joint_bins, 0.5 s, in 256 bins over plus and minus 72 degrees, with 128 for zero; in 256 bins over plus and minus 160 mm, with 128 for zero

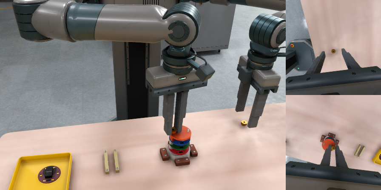R joints 93 7 -87 77 -88 94 -126, 647 46 94, 0 0 -100, 28 -96 0, 16. L joints 90 53 -92 115 -90 89 -23, 542 285 37, -1 0 -100, 100 10 -1, 65. Torso joints 592. Camera 1161 -69 532, -83 7 -55, 8 100 0

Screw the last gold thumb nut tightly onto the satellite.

131 128 124 129 131 125 232 0 128 128 128 128 128 128 128 129 126
